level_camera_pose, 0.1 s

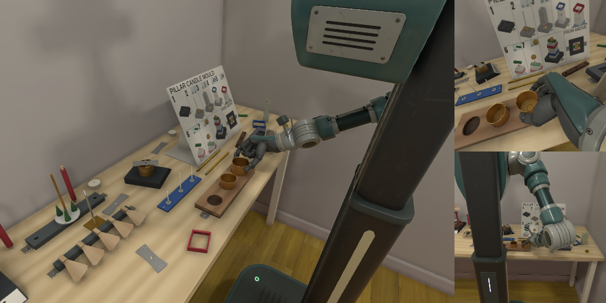R 73 482 673, -62 69 -37, -51 0 86, 33, tips 15 13 124, 15 77 125, 6 45 63, -10 43 56, -22 42 51. Base. Camera 530, 3 55 84, 100 -5 0
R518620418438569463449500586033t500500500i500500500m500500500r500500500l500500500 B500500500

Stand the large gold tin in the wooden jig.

R518621418438569463449501586036t500498500i500501500
